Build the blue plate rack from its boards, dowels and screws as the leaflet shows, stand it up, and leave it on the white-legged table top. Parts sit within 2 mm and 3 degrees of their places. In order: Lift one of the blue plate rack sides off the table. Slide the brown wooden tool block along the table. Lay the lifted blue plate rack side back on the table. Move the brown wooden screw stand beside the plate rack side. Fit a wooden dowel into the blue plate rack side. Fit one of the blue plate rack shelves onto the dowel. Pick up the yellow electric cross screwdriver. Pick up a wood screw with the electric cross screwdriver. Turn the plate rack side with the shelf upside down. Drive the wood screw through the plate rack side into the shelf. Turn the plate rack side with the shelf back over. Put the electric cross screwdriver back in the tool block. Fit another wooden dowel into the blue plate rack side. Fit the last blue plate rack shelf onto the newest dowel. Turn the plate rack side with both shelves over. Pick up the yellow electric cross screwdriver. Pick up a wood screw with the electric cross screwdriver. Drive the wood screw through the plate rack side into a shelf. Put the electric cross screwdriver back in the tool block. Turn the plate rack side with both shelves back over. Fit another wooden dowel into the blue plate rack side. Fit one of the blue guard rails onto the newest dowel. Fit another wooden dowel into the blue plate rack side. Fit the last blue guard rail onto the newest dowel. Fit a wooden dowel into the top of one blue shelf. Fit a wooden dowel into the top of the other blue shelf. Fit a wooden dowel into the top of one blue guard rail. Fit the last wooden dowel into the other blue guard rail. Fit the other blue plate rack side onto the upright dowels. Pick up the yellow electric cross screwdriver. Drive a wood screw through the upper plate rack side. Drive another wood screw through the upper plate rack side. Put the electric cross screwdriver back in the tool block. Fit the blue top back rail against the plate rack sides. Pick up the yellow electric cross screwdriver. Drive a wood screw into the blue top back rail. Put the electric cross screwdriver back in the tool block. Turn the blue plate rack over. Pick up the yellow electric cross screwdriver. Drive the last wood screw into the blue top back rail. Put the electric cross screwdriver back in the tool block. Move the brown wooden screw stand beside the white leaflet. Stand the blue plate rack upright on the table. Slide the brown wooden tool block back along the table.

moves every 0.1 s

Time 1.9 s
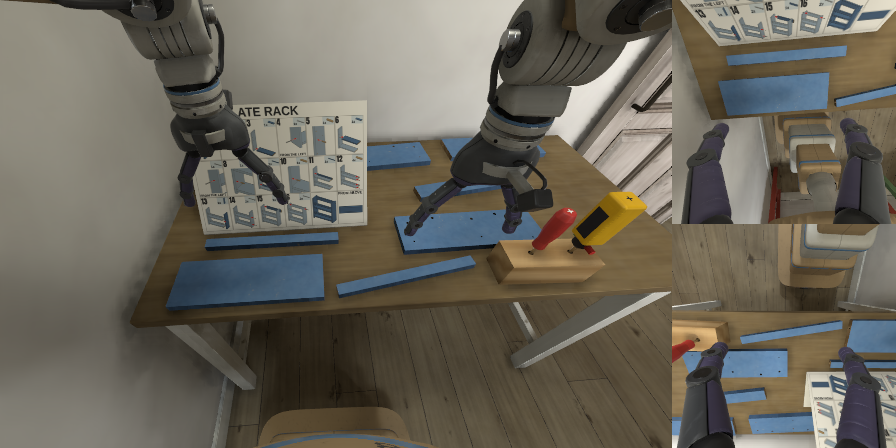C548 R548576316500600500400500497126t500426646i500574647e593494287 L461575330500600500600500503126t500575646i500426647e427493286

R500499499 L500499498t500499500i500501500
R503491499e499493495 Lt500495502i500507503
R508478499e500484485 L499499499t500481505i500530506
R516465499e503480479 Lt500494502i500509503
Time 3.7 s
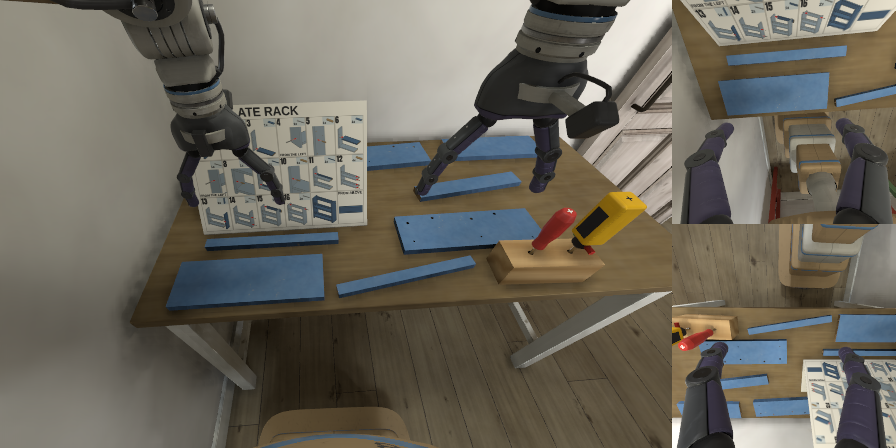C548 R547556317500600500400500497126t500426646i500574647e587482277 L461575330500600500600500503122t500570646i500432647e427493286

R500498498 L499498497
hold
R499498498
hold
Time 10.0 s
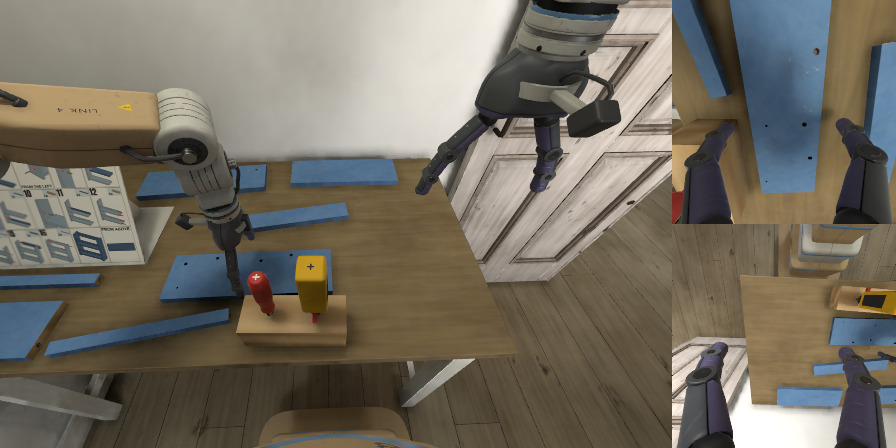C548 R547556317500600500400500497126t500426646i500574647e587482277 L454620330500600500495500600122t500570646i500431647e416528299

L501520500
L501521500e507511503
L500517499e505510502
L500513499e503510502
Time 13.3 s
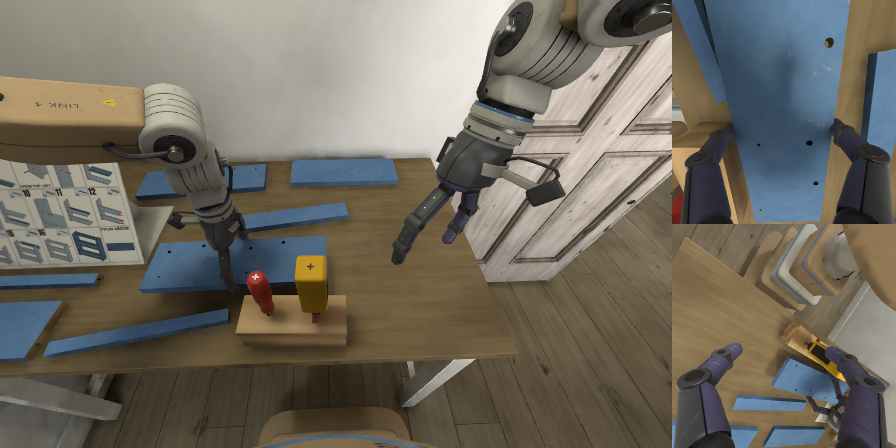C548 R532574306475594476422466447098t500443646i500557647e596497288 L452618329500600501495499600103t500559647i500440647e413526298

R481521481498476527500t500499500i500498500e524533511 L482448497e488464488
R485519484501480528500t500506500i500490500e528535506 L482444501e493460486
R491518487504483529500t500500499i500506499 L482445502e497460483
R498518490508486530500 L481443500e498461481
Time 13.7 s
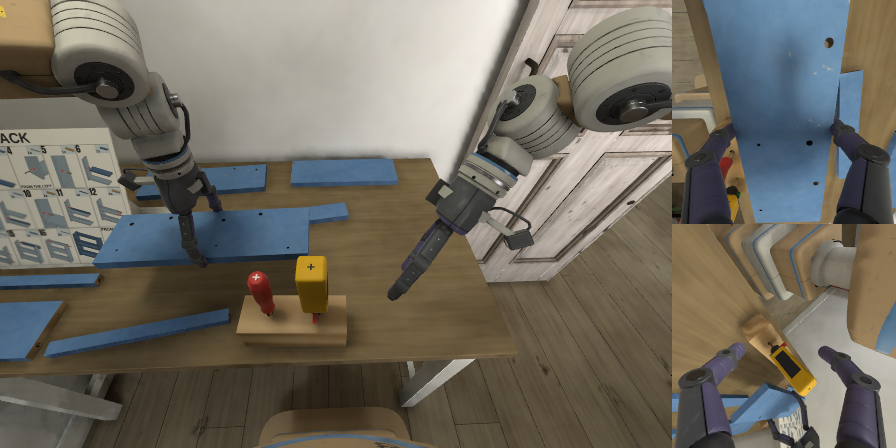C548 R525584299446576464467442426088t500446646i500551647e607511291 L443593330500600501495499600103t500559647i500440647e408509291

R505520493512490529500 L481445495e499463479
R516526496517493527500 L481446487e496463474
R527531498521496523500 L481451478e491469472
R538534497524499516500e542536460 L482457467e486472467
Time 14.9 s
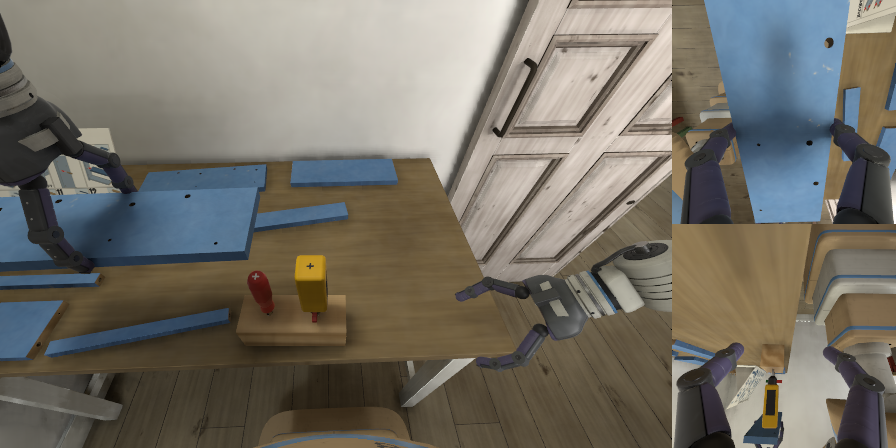C548 R559615294429571500500500400093t500444646i500555646e641539255 L430563307500600500494500600103t500559647i500440647e394487265

hold
hold
hold
B501507500
B504520500
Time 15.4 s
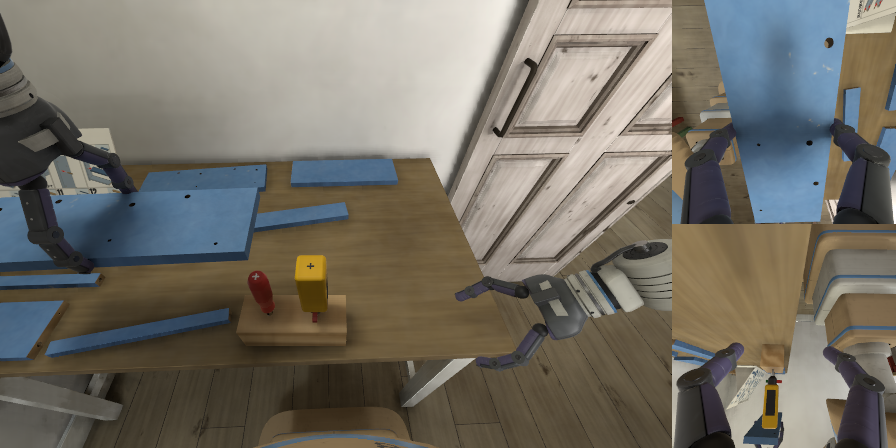C548 R559615294429571500500500400093t500444646i500555646e640539255 L430563307499600500494500600103t500559647i500440647e393487265

B507534499
B509545499
B510554499
B511558499
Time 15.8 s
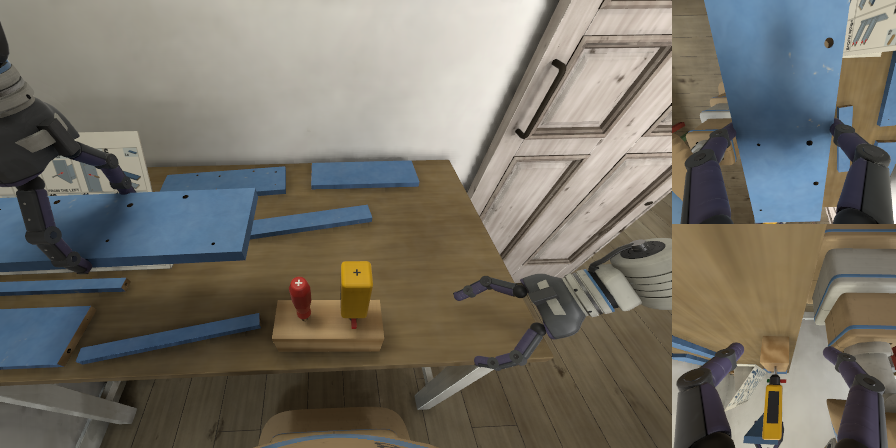C548 R559615294429571500500500400093t500444646i500555646e637539256 L429564307500600500494500600103t500559647i500440647e390488266

B511559499
B510556499
B509548500
B507538500
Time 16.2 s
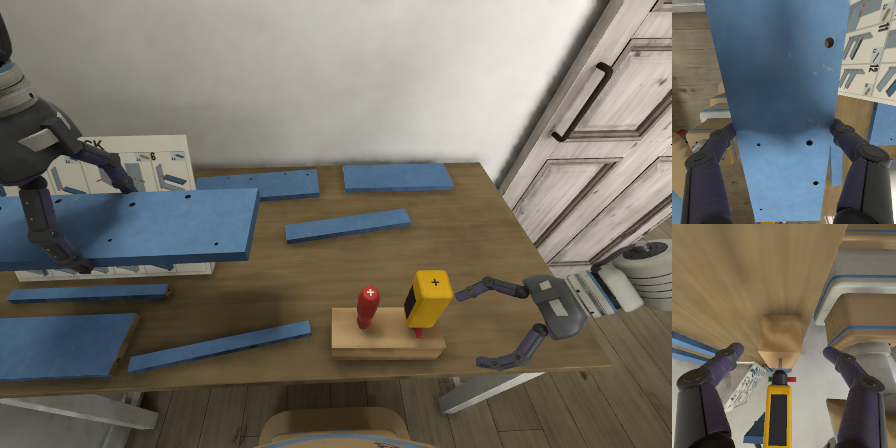C548 R560615294430571500500500400093t500444646i500555646e642539255 L430564307500600500494500600103t500559647i500440647e395487265

B504525500
hold
hold
hold
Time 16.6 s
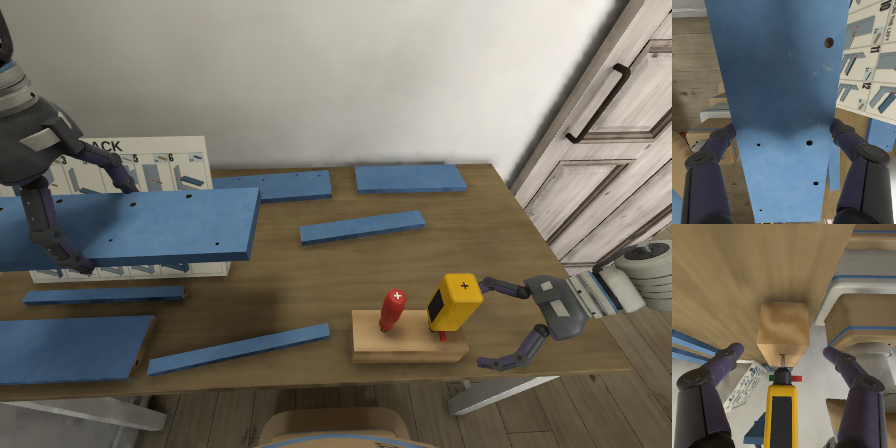C548 R560615294429571500500500400093t500444646i500555646e642539255 L431563307500600500495500600103t500559647i500440647e395487265

hold
hold
hold
hold
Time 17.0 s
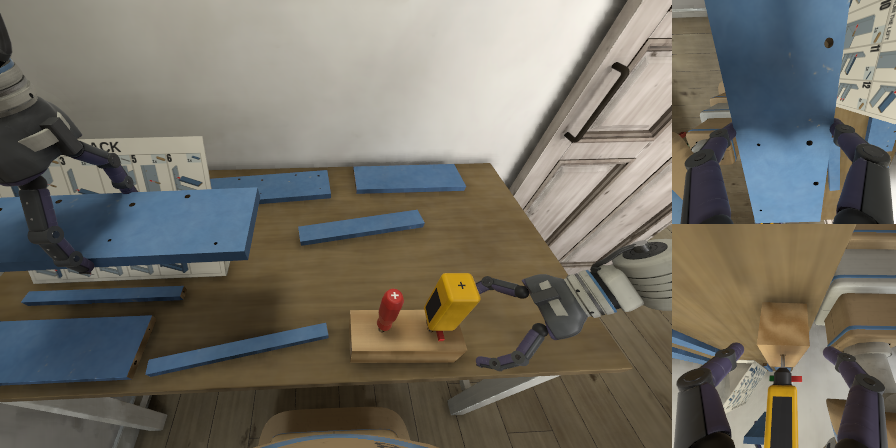C548 R559615294429571500500500400093t500444646i500555646e641539255 L430564307500600500494500600103t500559647i500440647e394487265

hold
hold
R499498500
hold
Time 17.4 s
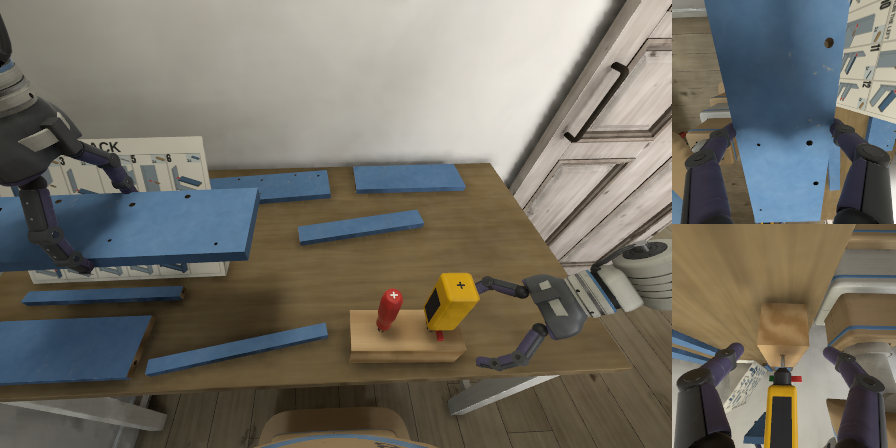C548 R559615294429571500500500400093t500444646i500555646e641539255 L430563307500600500494500600103t500559647i500440647e394487265

hold
R500499499
hold
R498500499
R491507499
R484515499501499500500
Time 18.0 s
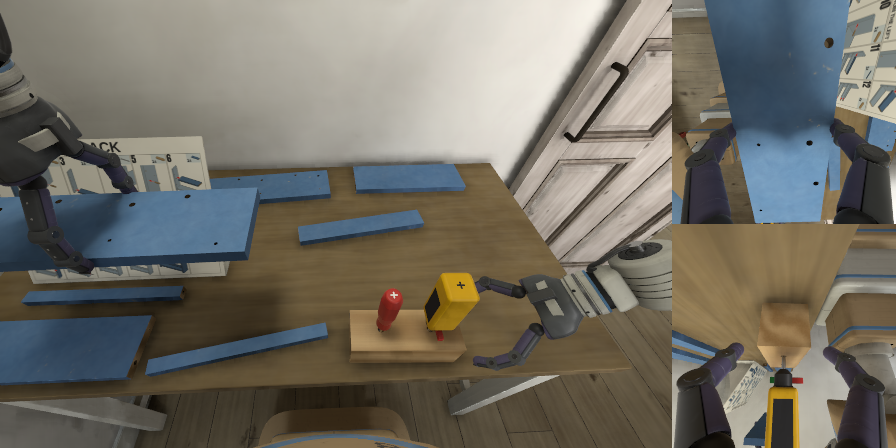C548 R558616295429571500500500400093t500444646i500555646e640539257 L430563307500600500494500600103t500559647i500440647e394487265

R483516499e493511517
R484514499
R487511498
R490507498
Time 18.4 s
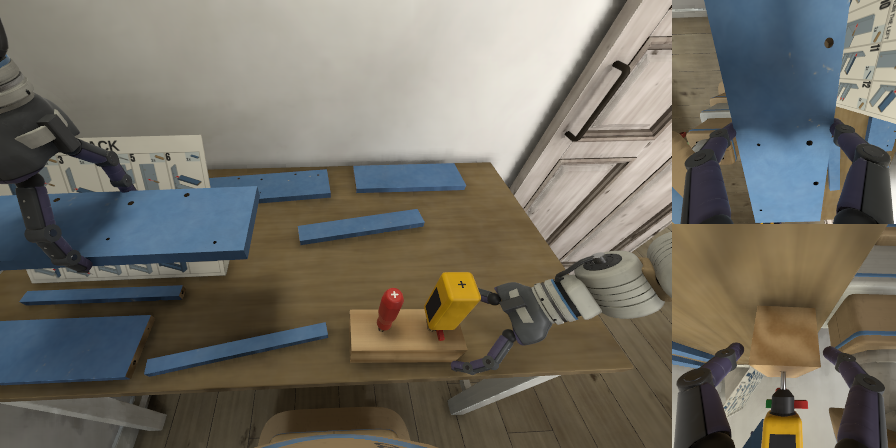C548 R551622294429571500501500400093t500444646i500555646e638542264 L430563307500600500495500600103t500559647i500440647e394487265

R494504498
hold
hold
hold
Rt500507500i500494500
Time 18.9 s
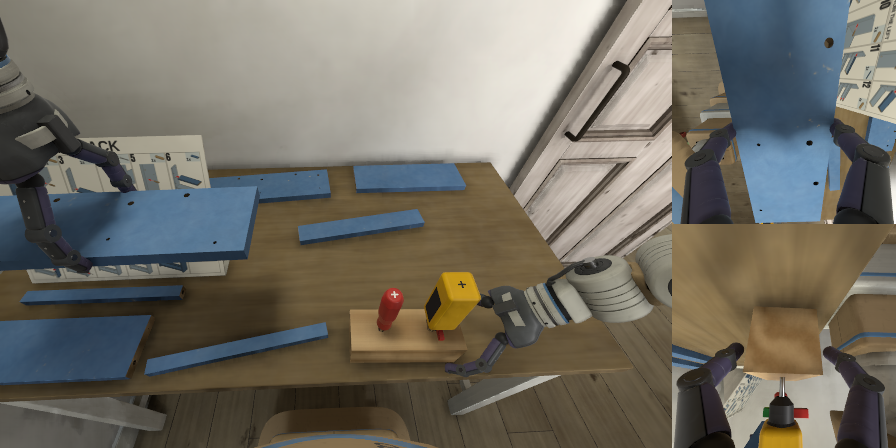C548 R550624294429571500501500400093t500444646i500555646e637543265 L430563307500600500494500600103t500559647i500440647e394487265

hold
Ri500494500
Rt500501500i500494500
Ri500494500
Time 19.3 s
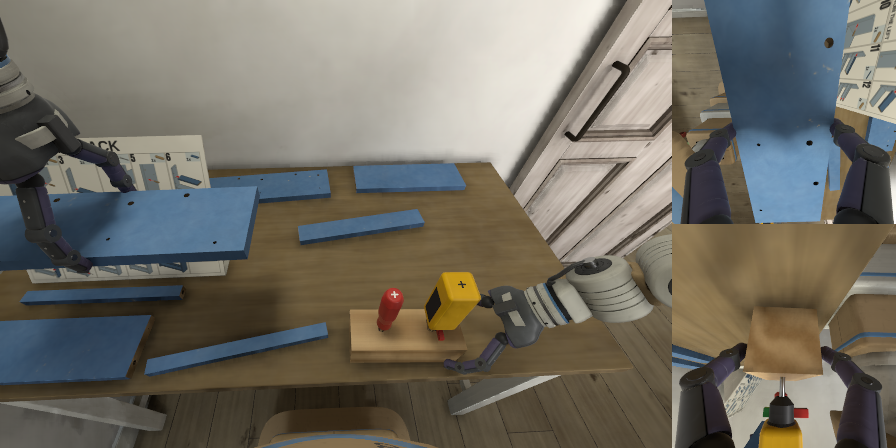C548 R550624294429571500501501400080t500451646i500548646e637543265 L430563307500600500494500600103t500559647i500440647e394487265

Rt500501500i500494500
Rt500503500i500495500
Rt500504500i500495500
Rt500504500i500495500
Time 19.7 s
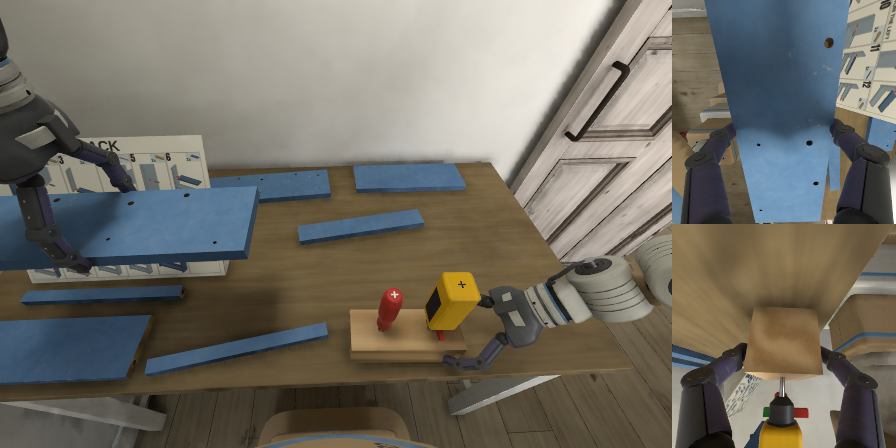C548 R550624294429571500501501400072t500453646i500542646e637543265 L430563307500600500494500600103t500559647i500440647e394487265

Rt500504500i500500501
Rt500505500
Rt500505500
Rt500506500i500489499
Rt500522496i500465491
Rt500537489i500447479
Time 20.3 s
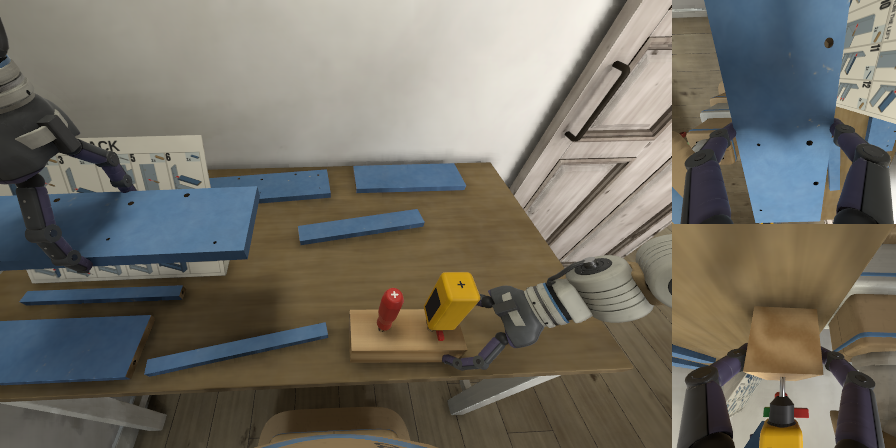C548 R550624294429571500501501400064t500459646i500539647e637543265 L430563307500600500494500600103t500559647i500440647e394487265

Rt500541486i500444474
Rt500543484i500443472
hold
Rt500542485i500442472
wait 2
R500498503
R499498506
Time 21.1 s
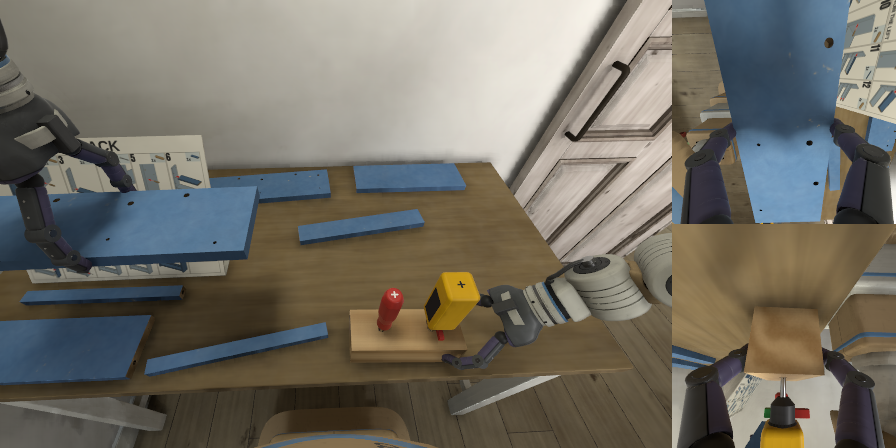C548 R550624295429571499501500400062t500461646i500540647e637543266 L430563307500600500494500600103t500559647i500440647e394487265

R499498506
hold
hold
hold
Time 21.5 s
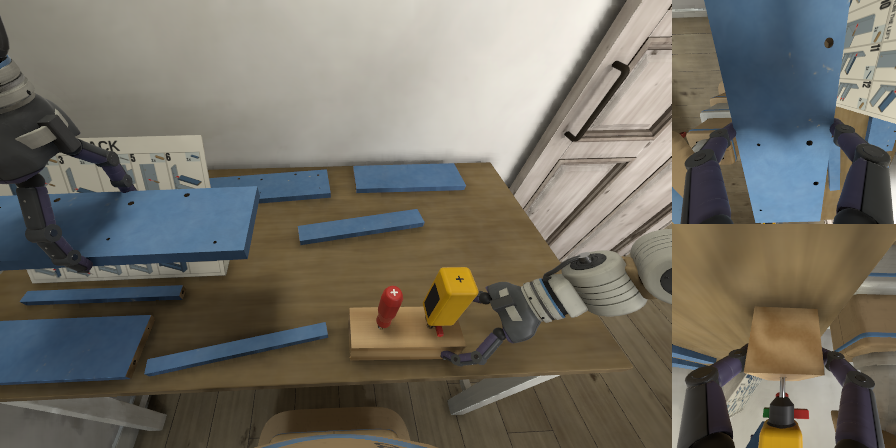C548 R549624296429571499501500400062t500461645i500540647e636543267 L430563307500600500494500600103t500559647i500440647e394487265

R499498509500500500500
R498498518
R497498526501500500500
R497498528
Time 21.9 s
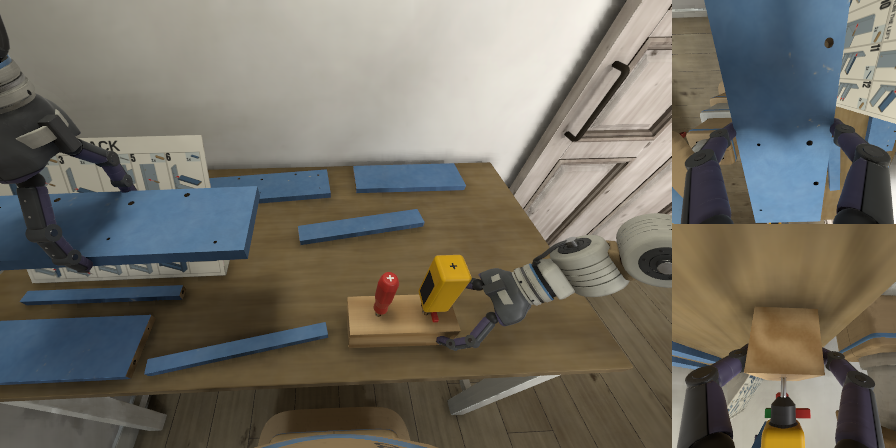C548 R549624304429571498503500400062t500461645i500540646e634543271 L430563307500600500494500600103t500559647i500440647e394487265

R497498530500500500500
R496498531
R493498530501501500500
R489498527
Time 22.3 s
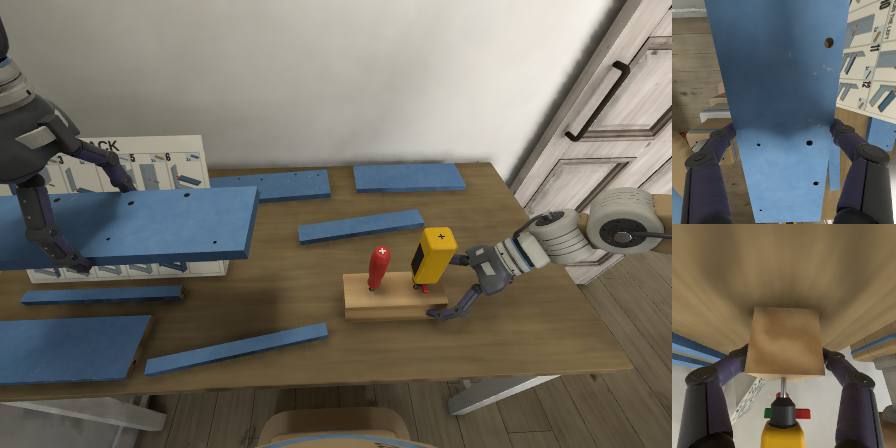C548 R547624315429570497504500400062t500461645i500540646e628543279 L430563307500600500494500600103t500559647i500440647e394487265

R485498524501501500500
R481498522
R479498520
R478498519
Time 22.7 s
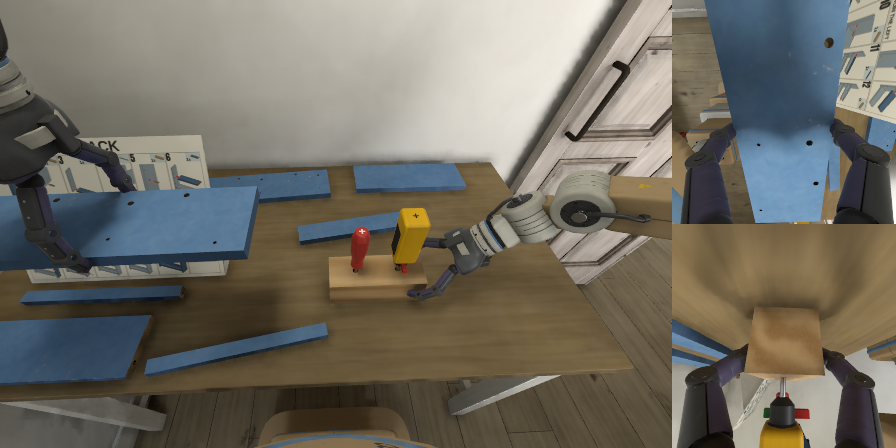C548 R539624326429570497504500400062t500461645i500540646e620544288 L430563307500600500494500600103t500559647i500440647e394487265

R477498516500500500500e477499518
R476498515
R474498513
R474498510
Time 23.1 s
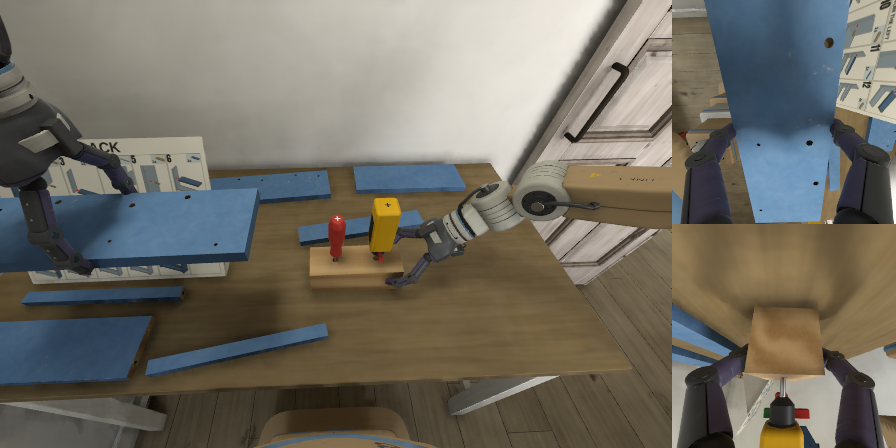C548 R528624332429570496505500400062t500461645i500540646e611545295 L430564307500600500494500600103t500559647i500440647e394487265

R473498510
R473498510
R473498509
R473498508
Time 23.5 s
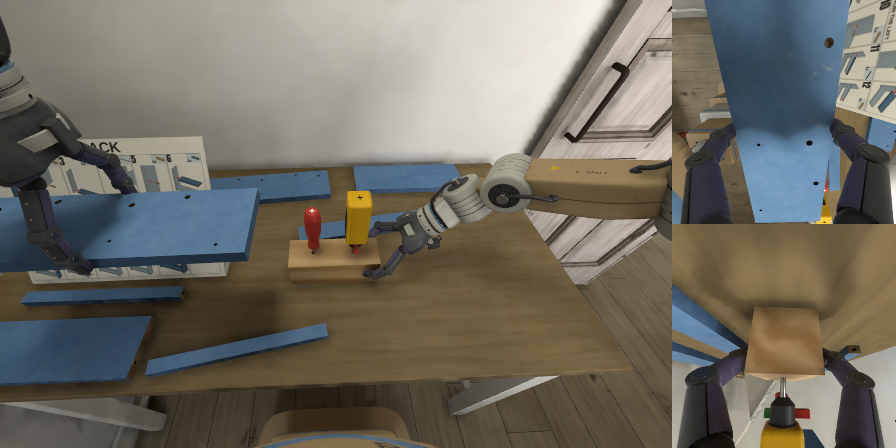C548 R517624337429570497505500400062t500461645i500540646e601547300 L430564307500600500494500600103t500559647i500440647e394487265

R472498508
R473498507
R472498507
R472498506
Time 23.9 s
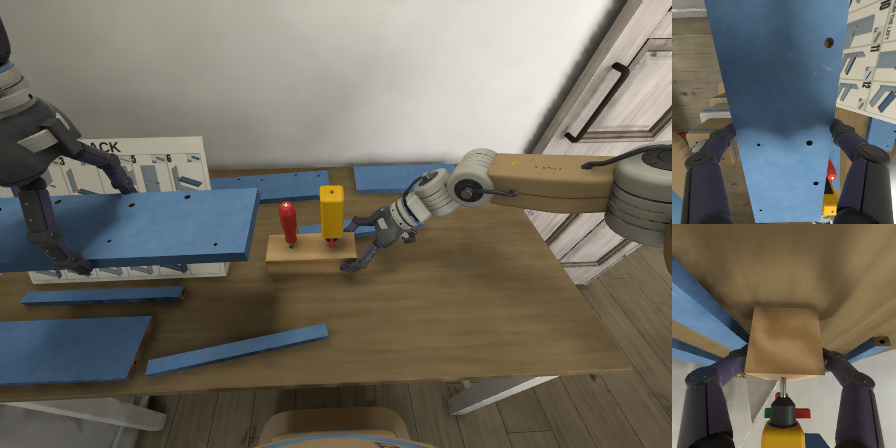C548 R505624341429570496505500400062t500461645i500540647e591549303 L430564307500600500494500600103t500559647i500440647e394487265

R472498503
R473498501
R473498500
R474498498
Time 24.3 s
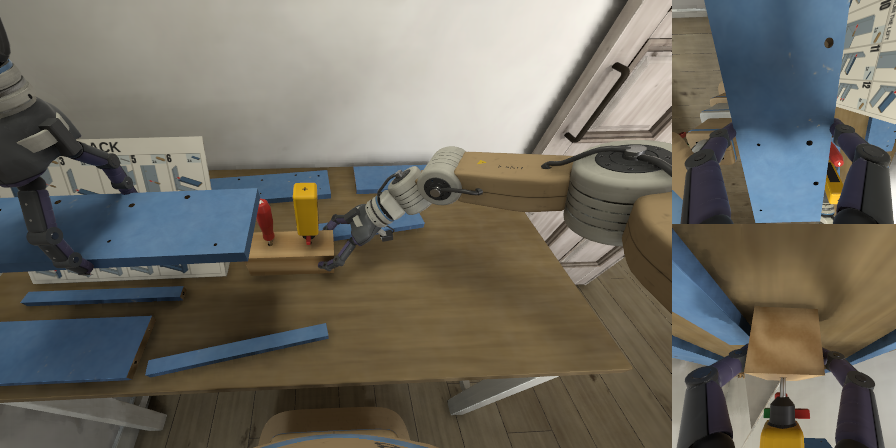C548 R494624342429571497505500400062t500461645i500540646e580550305 L430564307500600500494500600103t500559647i500440647e394487265

R479498497
R486498498
R493498499
hold
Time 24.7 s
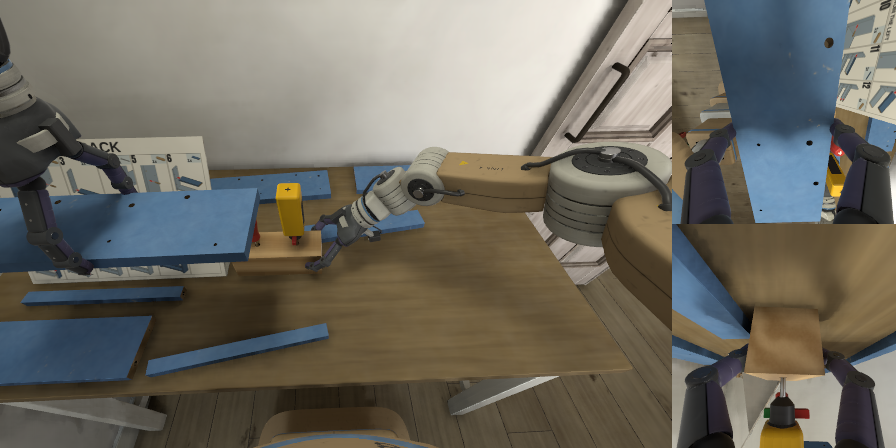C548 R488624341429571497504500400062t500461645i500540646e575551305 L430564307500600500494500600103t500559647i500440647e394487265

hold
hold
Rt500522496i500466492
Rt500499500i500499500
Rt500498500i500502500
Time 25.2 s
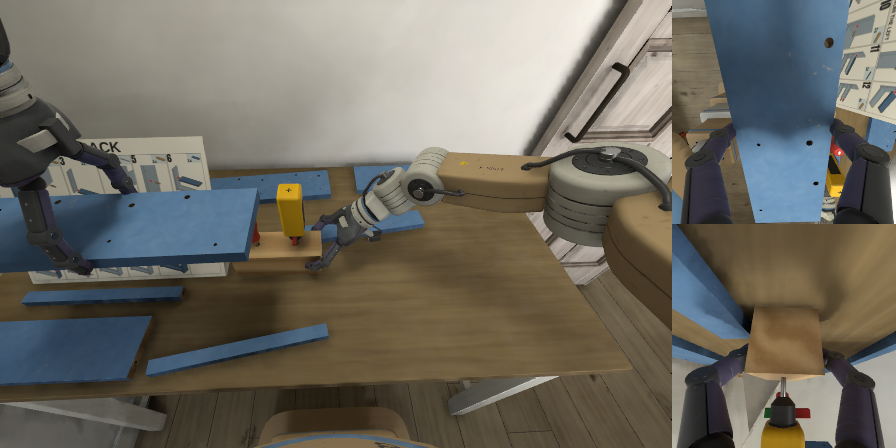C548 R488624341429570497504500400064t500460646i500541647e575551305 L430564307500600500494500600103t500559647i500440647e394487265

Rt500496500i500503500
Rt500490500i500509500
Rt500484500i500516500
Rt500489500i500511500
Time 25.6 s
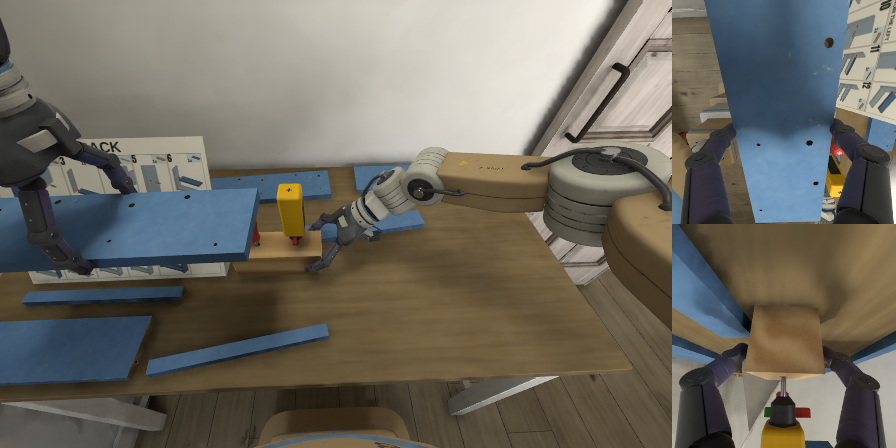C548 R487624341429570497504500400085t500449646i500550647e575551306 L430564307500600500494500600103t500559647i500440647e394487265

Rt500496500
Ri500500499
hold
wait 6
R502498498
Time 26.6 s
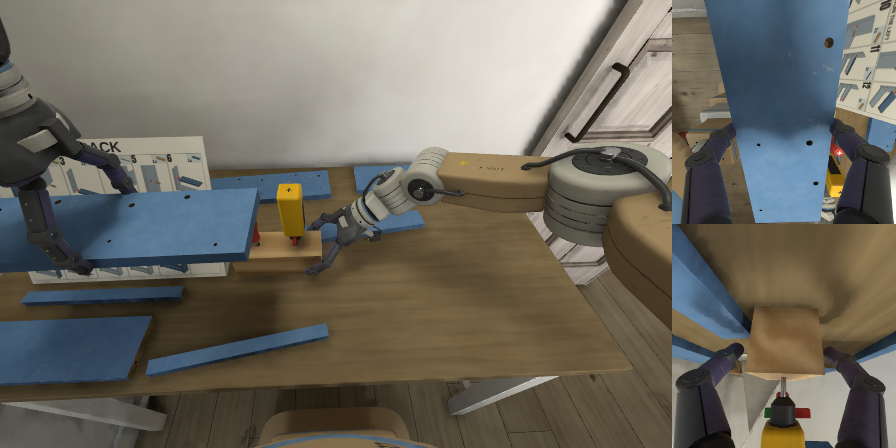C548 R488624341429570497504500400094t500444646i500555646e575551306 L430564307500600500494500600103t500559647i500440647e394487265

hold
hold
hold
R510489499
R520480500
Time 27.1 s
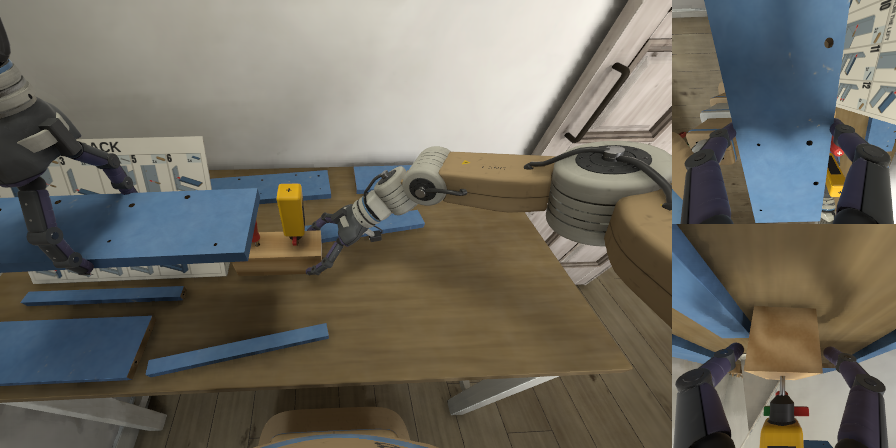C548 R489623341429571497504500400094t500444646i500555646e577550306 L430564307500600500494500600103t500559647i500440647e394487265

R524476500
R522478499
R514485499
hold
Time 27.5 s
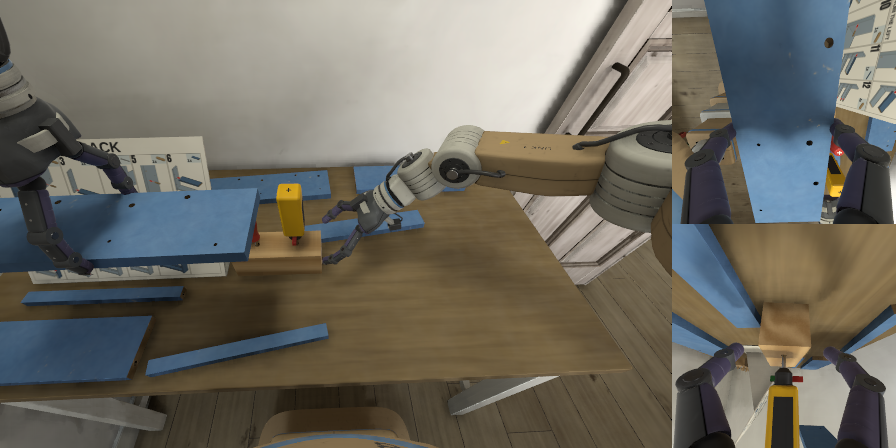C548 R497615342429570497504500400094t500444646i500555646e585544305 L430564307500600500494500600103t500559647i500440647e394487265

hold
hold
hold
hold
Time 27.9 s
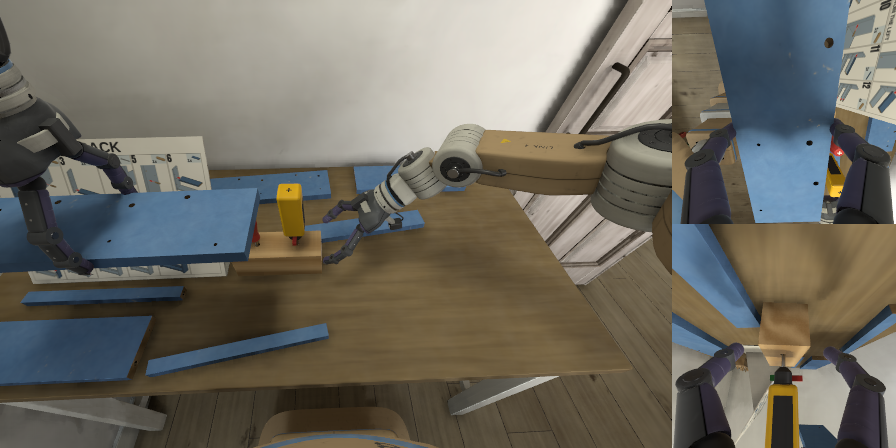C548 R498615342429570497504500400094t500444646i500555646e585544305 L430564307500600500494500600103t500559647i500440647e394487265

R501496498 L501495498e499503506
R501489499e498496500 L501488499e496504512
R500480499e498493499 L501480499e497496512
R500476499e497490498 L501475498e500485506
